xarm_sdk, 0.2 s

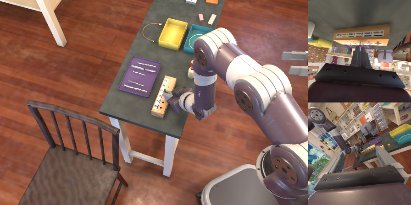R 349 -109 279, 54 84 -7, 74 -51 -43, 94. L 517 257 76, 73 21 -65, -28 96 -1, 5. Camera 39 533 1041, 43 -20 -88, -43 -90 -1
right.set_servo_cartesian([349.1, -109.0, 278.6, -99.3, -63.9, -24.2])
right.set_gripper_position(850)
left.set_servo_cartesian([517.3, 256.6, 76.3, -179.3, 49.8, -162.9])
left.set_gripper_position(45)

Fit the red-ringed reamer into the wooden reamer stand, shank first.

right.set_servo_cartesian([349.1, -108.9, 278.6, -99.2, -63.9, -24.2])
left.set_servo_cartesian([517.2, 255.9, 72.5, -179.4, 49.6, -163.0])
left.set_gripper_position(0)
